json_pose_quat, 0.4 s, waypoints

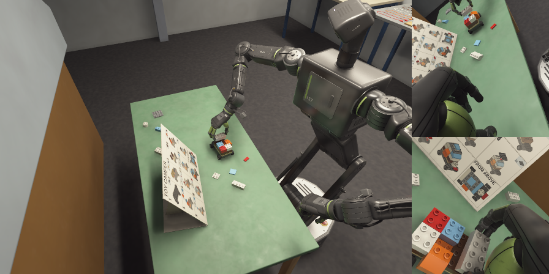R 397 -315 839, 1 0 -100, 100 -5 1, 57, tips 15 8 124, 23 81 125, 7 81 125, -10 43 56, -22 42 51. L 369 301 941, -1 -1 -100, -12 99 -1, 25, tips 16 -19 124, 15 -74 125, 6 -44 74, -10 -40 66, -22 -39 59. Base. Camera 869 539 1773, -30 -65 -69, -89 46 -5
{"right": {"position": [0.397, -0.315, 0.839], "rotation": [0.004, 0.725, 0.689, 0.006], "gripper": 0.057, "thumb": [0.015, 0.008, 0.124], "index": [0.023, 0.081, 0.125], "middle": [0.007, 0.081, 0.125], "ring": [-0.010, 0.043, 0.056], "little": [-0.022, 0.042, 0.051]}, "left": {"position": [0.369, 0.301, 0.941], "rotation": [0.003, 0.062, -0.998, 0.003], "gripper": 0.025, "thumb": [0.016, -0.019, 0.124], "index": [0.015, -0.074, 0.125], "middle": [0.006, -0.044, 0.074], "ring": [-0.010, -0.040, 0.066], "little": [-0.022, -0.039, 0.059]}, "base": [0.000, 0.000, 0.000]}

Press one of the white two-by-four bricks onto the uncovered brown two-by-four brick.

{"right": {"position": [0.398, -0.313, 0.835], "rotation": [0.005, 0.724, 0.690, 0.004], "gripper": 0.043, "thumb": [0.017, 0.043, 0.117], "index": [0.023, 0.062, 0.122], "middle": [0.005, 0.062, 0.120], "little": [-0.021, 0.042, 0.051]}, "left": {"position": [0.370, 0.302, 0.941], "rotation": [0.001, 0.062, -0.998, 0.000], "index": [0.015, -0.073, 0.125], "little": [-0.021, -0.039, 0.059]}, "base": [0.000, 0.001, 0.000]}
